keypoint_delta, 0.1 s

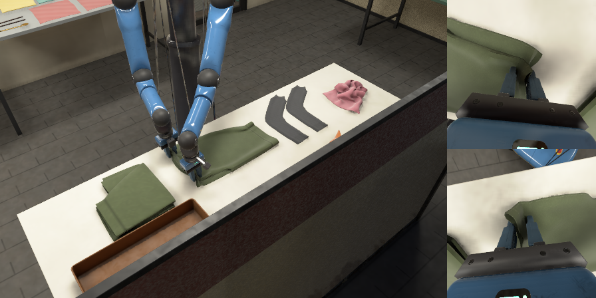R -245 1231 1262, 9 99 7, 78 -12 61, 25. L -124 1230 1116, 9 99 7, -78 11 -62, 25. Base. Camera 1246, 0 69 72, 100 0 0

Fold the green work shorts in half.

R502503501504500505496501498 L502504501506499505498499498 B500500500
